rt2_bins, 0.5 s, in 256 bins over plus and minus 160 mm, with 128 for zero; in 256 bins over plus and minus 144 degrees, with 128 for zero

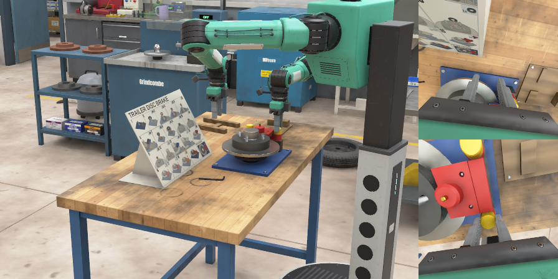R 310 62 107, 0 0 -100, 24 -97 0, 28. L 510 219 166, 0 -1 -100, 24 -97 1, 37. Base. Camera -921 2082 806, 59 -75 -30, -78 -62 0

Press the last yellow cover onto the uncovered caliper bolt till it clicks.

0 128 128 125 128 128 128 154 128 128 128 128 128 128 170 128 128 128
